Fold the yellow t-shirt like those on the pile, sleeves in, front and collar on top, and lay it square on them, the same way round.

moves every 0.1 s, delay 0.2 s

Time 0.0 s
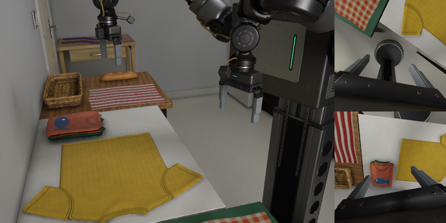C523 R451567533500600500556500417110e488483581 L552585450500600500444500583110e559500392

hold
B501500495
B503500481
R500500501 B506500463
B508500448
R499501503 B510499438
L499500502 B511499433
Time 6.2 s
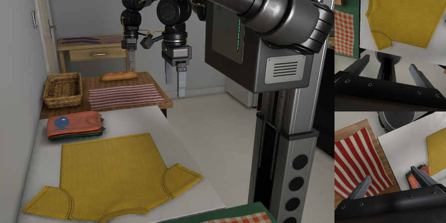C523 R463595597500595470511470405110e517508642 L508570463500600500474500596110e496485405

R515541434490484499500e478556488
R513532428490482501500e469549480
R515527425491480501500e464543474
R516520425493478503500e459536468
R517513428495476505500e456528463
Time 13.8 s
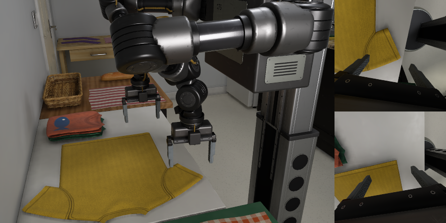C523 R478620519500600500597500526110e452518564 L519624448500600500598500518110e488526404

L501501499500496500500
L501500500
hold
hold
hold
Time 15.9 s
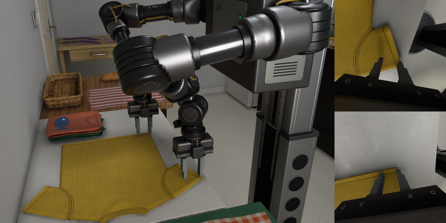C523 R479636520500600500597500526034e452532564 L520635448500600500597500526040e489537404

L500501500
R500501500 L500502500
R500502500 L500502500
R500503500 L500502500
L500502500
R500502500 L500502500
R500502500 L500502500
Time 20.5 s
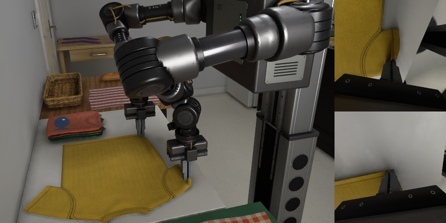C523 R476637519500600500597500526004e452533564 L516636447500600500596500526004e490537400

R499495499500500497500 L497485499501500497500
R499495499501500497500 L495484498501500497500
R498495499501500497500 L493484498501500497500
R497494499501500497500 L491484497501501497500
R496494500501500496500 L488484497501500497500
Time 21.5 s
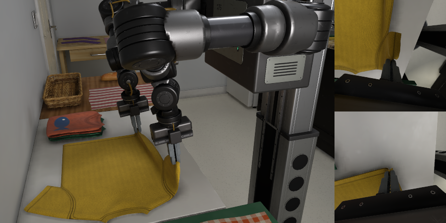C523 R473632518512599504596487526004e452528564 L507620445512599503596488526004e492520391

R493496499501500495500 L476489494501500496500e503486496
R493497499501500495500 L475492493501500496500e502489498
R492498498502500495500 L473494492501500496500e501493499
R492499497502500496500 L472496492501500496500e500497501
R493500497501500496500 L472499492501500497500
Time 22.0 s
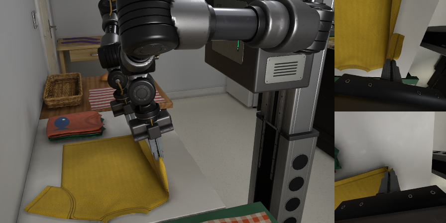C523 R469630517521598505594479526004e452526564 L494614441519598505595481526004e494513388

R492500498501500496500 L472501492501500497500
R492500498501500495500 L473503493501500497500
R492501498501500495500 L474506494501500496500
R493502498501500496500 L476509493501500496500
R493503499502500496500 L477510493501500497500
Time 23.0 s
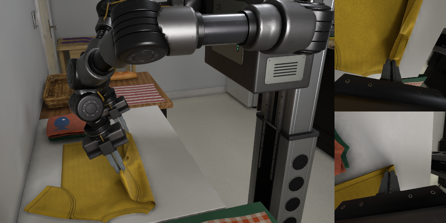C523 R461631515536593510590463525004e451528555 L468621434532594508591467525004e490519398

R497504499501500497500 L490516497501500497500
R498504500501500497500 L493515498
R499504500501500497500 L494514498500500498500
R499504500501500497500 L495514498501500497500e498521518
R499504500501500497500 L497513499e498522516
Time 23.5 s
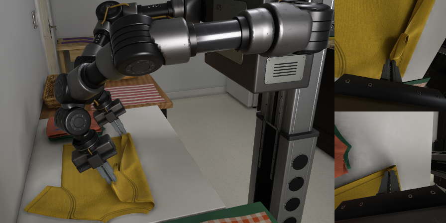C523 R460633515541590511587457524004e451530551 L462628433537592510589462524003e487527408

R499504500501500497500 L499512500500500498500e499518515
R500503499 L500510500500500498500e500514513
R501502500500500499500 L500507500
hold
hold
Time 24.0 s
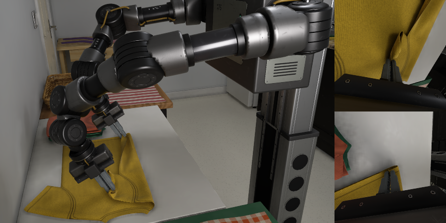C523 R459635515545588513585453523004e452533547 L461635432541591511587458524003e487537416

hold
R500500500500500501510 L500500500500500501510
R498500500499500505508 L498500499499500504509
R496499499497500510516 L496499498498501508519
R494498498496500514500 L494498498497501512500
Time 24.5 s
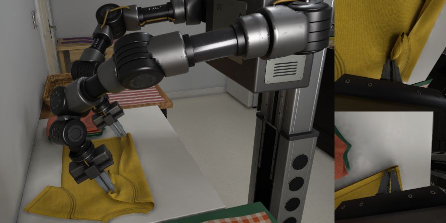C523 R459635515544589512586454523012e452533547 L461635432540591511588459524003e487537416

R492497498496501516520 L493497498496500514520
R491497497496501516500e500488516 L492497498496500515500
R491497497496500516504 L490497498496500515503
R490498497496500515500 L490497498497500513500
R489498497496500513500 L489498497497500511500
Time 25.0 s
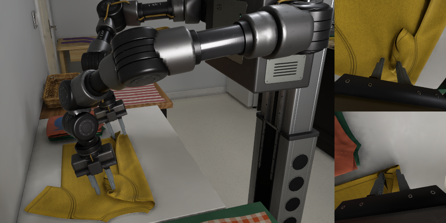C523 R455634514520598506595479525036e451528556 L457634431518598504595482525035e489532403

R488498497497500510500 L487499497498500509500
R487499496498500507500 L486499496499500507500
R485499496499500504500 L486499496499500504500
R485499496 L485499496
R484497496 L484497496
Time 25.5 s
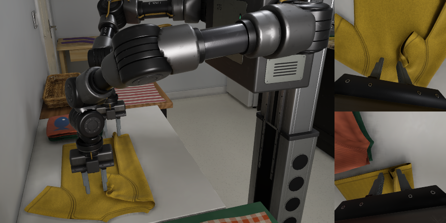C523 R449633512501600501597499526036e451526560 L450633429500600500597500526036e490530397

R484496496 L484495496500499500500
R482494495 L486492496501493502500
R481492494 L487490498501487503500
R480491494 L487489498501484504500
R481492494e499492490 L487490498502484505500
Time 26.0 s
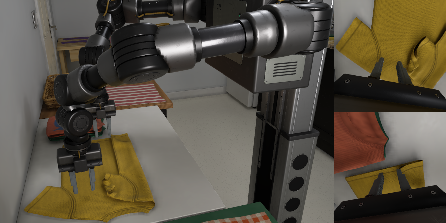C523 R440631510500600501597500525036e451526558 L442631427499600501595501532036e489530401

R481493495 L488491498502484505500e502497493
R482493495 L488492498501483504500
R482493495 L488492499501483504500
R484496496 L490495499502484504500
R483495496 L489494498502484505500
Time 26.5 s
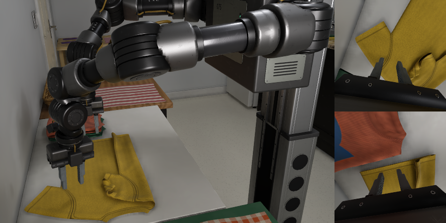C523 R430627507500600501597500526036e451522552 L436626427490600501580507559036e490528399

R484496496 L490495498501484504500
R485497496 L491495499501484504500
R486497496 L490496500502484505500
R487497497 L491497500502484505500
R488498496 L492497499501483504500
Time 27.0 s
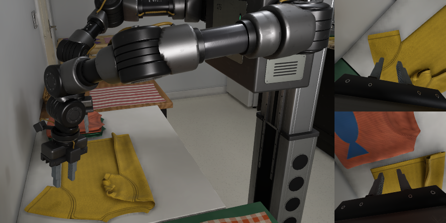C523 R421625505500600501597499526036e451522547 L430623426482598500559510580036e490530397

R489498496 L493498499501484504500
R489499497 L493498499502484504500
R491499498 L494499499502484504500
R492499498 L495499499501484504500
R494499498e500506497 L496500500501484505500e500501502
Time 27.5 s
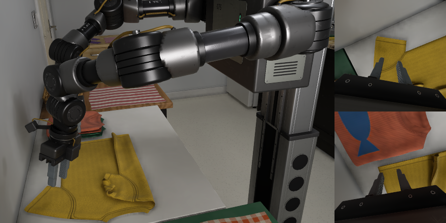C523 R415624503500600501597500526036e452523542 L426622426475597497531511594036e491532397

R495500499e500509498 L497499500501485504500
Re500505499 L498499500501490503500
hold
hold
hold
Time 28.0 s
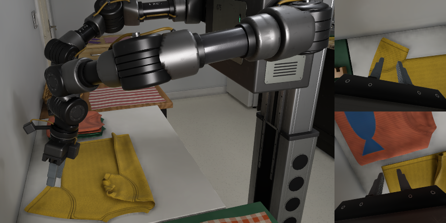C523 R412624502500600500597500526036e452526540 L424621425470595492507511599036e491533398

R523501506500500500493 L524501505500503497496
R545501512500499500486 L547501510500506494491
R554500515 L556500512501507493500
R552499514499500500485e500495534 L552501511501507492496e507498483
R547502513e500497527 L548504509500508492500
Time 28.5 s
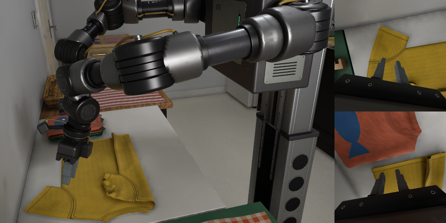C523 R424625505500600501596500526023e451524548 L436622428475597494513510599027e492533393

R541504511500500500494e502499521 L542505508500508492495
R536505510 L537506508501507492500e503500494
R532504509500500499494 L532505507501507492496e500494499
R526503507 L526505506501507492500e499493501
R521505506 L521507505501507492500
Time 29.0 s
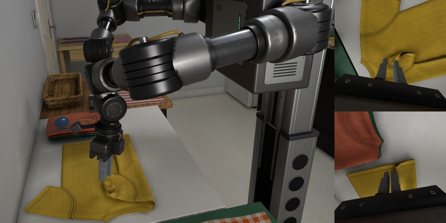C523 R446626511499600500596501526000e451523562 L459624433487599497527506596014e495533386

R516507504 L515509504
R512510503 L511512503
R510513502 L509515502
R509514502 L508517502
R507512502 L506515501
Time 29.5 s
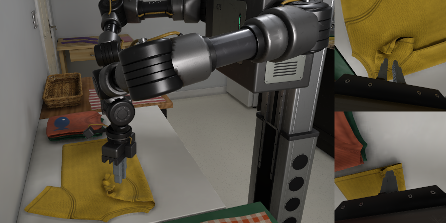C523 R456630514500600500597500526000e452526564 L468629435495600499534503594014e495534386

R504510502 L503511501
R499507500 L498506499
R495503499 L493503498
R493501498 L488502497
R492501498 L485501496
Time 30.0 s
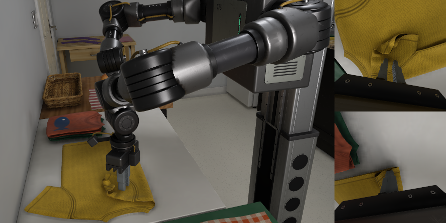C523 R458635514500600500596500526000e452531564 L469635435495600499534503594014e496539387

R492501497 L486500496
R493500497 L487500497
R493500498 L488500497
R493500498 L489500497
R494500498 L489500497
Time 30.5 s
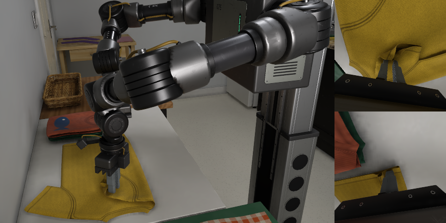C523 R454636513500600500597500526000e452531563 L462635433495600499534503594014e495539388

R494500498 L489500497
R493500498 L489500497e497496505
R493500498 L489500497
R493500498 L489499497
R494500498 L490499497
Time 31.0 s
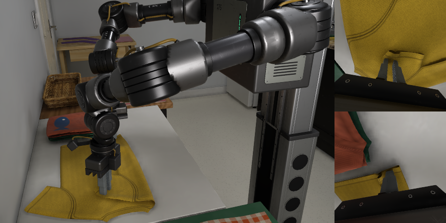C523 R450636512500600500597500526000e452531562 L456636431495600499534503594014e494538391

L494500498
R499500500 L498500499
hold
hold
L497498500
R501501500 L493497499
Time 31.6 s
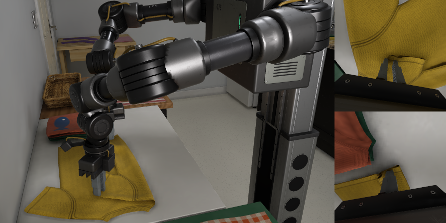C523 R448636512500600500597500526000e452531562 L453635430495600499534503594014e493537392

R502501501 L491496499499500500500
R503501501 L490496499499500500506
R504500501 L489494499499498502500
R506500502 L488492498499497504511
R507500502 L486491497499496505500
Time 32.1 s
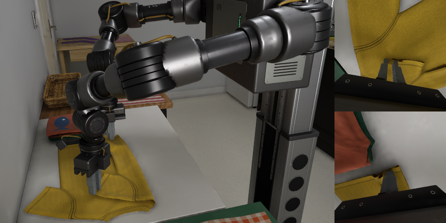C523 R449636512500600500597500526000e452531562 L449634430495600498534504594014e492536395

R508500502 L484490496500496505505
R508500502 L483491497500496505500
R508500502 L484492497499496504500
R508500502 L484494497499496504500
R507500502 L483495497499496505503
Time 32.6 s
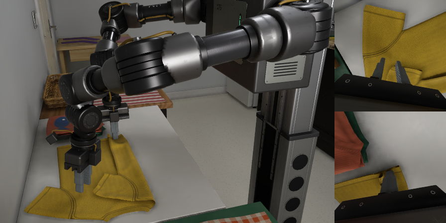C523 R452636513500600500597500526000e452532563 L441629429487599497527507596030e492534395

R507500502 L483496497500495505500
R506500502 L483496497500495505500
R506500502e500499500 L483496496500496504500
R506500502e500499500 L483497496500496504503
R506500501e500500500 L483498496500495505500
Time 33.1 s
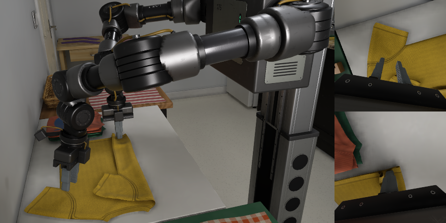C523 R456636514500600500597500526000e452532564 L432627427480598494518510598033e491534398

R506501502e500500501 L484499497500496504500
R504500501 L489499498500497503500
L496499499
hold
hold
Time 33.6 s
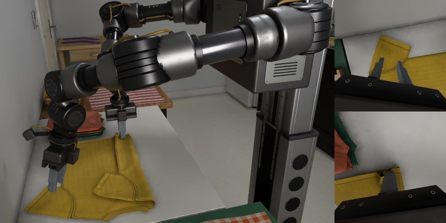C523 R459636515500600500597500526000e452532564 L424626425474596493511510599036e490535401

R500499500 L499500500
R500494500 L496501500501501501500
R500488500 L493502499
R500486500 L491502497502500502500
R499487500500500500510 L491502498503500502503
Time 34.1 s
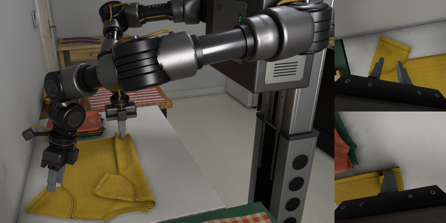C523 R459635515500600500597500526000e452531564 L423626425473596493511510599036e490535400

R494490498500500500509 L492503499503501502500
R488492496500500500515 L492503499502501502500e500502501
R479492494 L492503498502500503500e500501499
R472493492500500500513 L492503499503500503500
R466494491 L493504499503501502500
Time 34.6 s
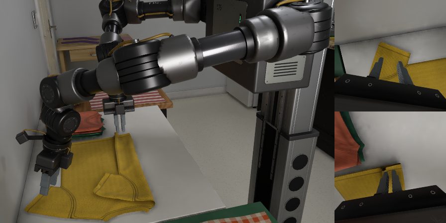C523 R456629514500600500597500526012e452527565 L419627424470595497512506599039e490537401

R464495490500500500509 L494503499503501502500
R462496489e498496483 L494503499
R463497489e498496480 L494503499
R464500490 L494504500500500501500
R463503490 L494504500
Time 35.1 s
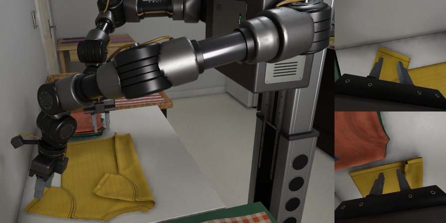C523 R439626509500600500597500526034e451524559 L415629424466594502512502599039e490538400

R463507490 L495504500
R463509489 L495504500501500500500
R469511491500500501500 L495504499
R477511493 L496504499501500501500
R485510496 L496504500
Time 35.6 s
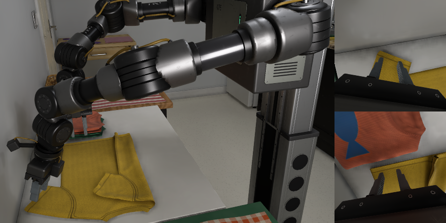C523 R419628504501600500597499526034e452528546 L412631424466594503512502599039e490541404

R492510499 L496505500
R496510499 L497505501
R498510500 L497504501
L498502500500500501500
R500502500
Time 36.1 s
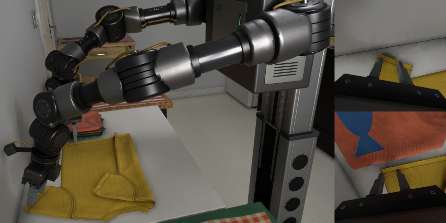C523 R411634502500600500596500526034e453534537 L410634424465594504512501599039e489544408

hold
hold
L500500500
R500501500 L501502500
R500502500 L502503500
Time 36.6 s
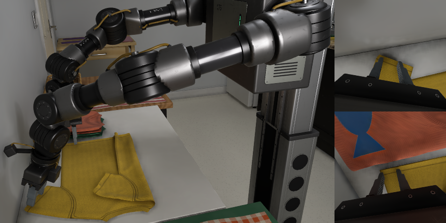C523 R411636501500600500596500526034e454535536 L409635424464593504512501599039e490544408

R500503500 L502503500
R500503500 L501503500
R501503500 L500503500
R500503500 L499502501
R500503500 L499502501
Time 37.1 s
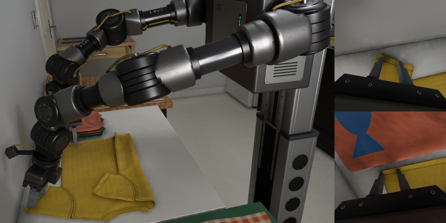C523 R411637502500600500596500526034e454536535 L410636423464593504512501599039e490545408

L499503500
L499503499
L499503500
R500503500
R500504500
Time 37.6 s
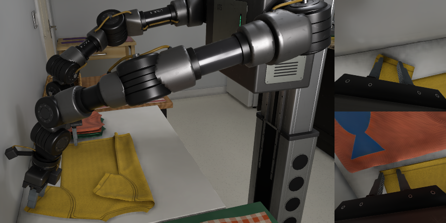C523 R411637502500600500597500526034e454537535 L410636424464593504512501599039e490546410

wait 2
L500504500
R501503500
R502503500500500500494 L500504500500500499495
R503503501
R503504501500500500490 L500503500500500500490
R502503501
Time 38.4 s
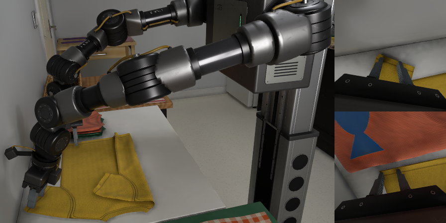C523 R412637502499600500596501526033e454537535 L409636424464593504512500599035e490546410

R502503501500500500496 L499504499500500500494
L500504499500500499500
R502504501500500500495 L500504500500500499495
hold
R502503501500499500496 L500504500500500500494
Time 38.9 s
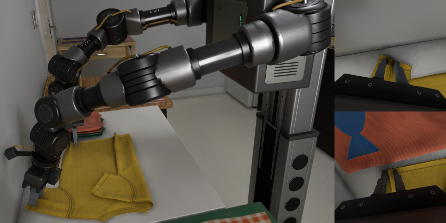C523 R413637502499600500597501526016e453536537 L409636424464593504512500599019e490546410

R503504501
R502504501500500499497 L500503500500500499496
R503504501 L500504500
R502504501500500500497 L500504500500500500497
hold
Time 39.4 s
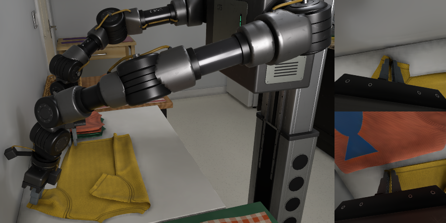C523 R414637502500600500596500527008e453536539 L409636424464593504512500599009e490546410

hold
hold
hold
R501503500500500499490
hold
R500504500
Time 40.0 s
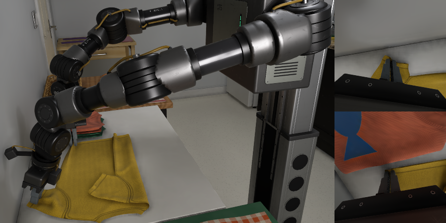C523 R414637502499600500596501527005e453536539 L409636424464593504512500599004e490546410

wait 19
L500505500
L500504500
hold
hold
hold
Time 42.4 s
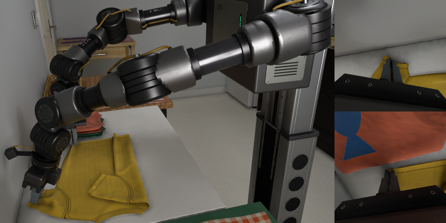C523 R415637502500600500596500527004e453536539 L409636424464593504512500599004e490546410

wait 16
L500505500
hold
L500504500
hold
hold
hold
hold
hold
hold
hold
L500503500
R500502500500500501500 L501499500
R500500500500500502500 L501494500500500500500
R501499500499500503500 L501489499500500501500
R501497500499500503500 L502486500500500502500
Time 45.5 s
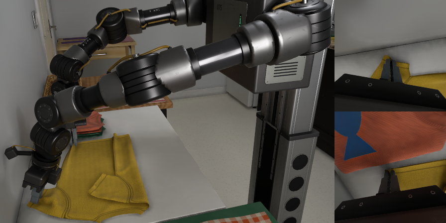C523 R415637502499600500596501527004e453535540 L410636424464593504512500599004e490546409

R502495501499500503500 L504484501500500502500
R502495501499500503500 L505484501501500502500
R501497500 L504491500
hold
L500500500
